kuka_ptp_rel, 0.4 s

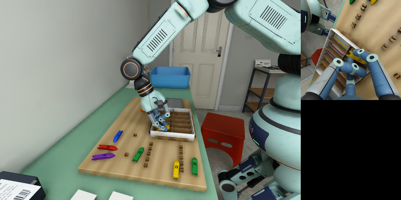R joints -12 45 83 3 73 6, 430 112 873, -48 -2 -87, 87 6 -48, 22, tips 0 27 106, 13 6 149, -14 6 150. Torso joints 274. Base. Camera 378 592 1181, 21 -90 -39, -97 -22 -2

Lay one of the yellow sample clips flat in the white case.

PTP_REL {A1 -0.01, A2 0.07, A3 -0.05, A4 0.01, A5 -0.01, A6 0.01}
GRIP(27.2)
SET_index({index_x 10.7, index_y 2.8, index_z 2.4})
SET_middle({middle_x -11.0, middle_y 4.3, middle_z 2.6})
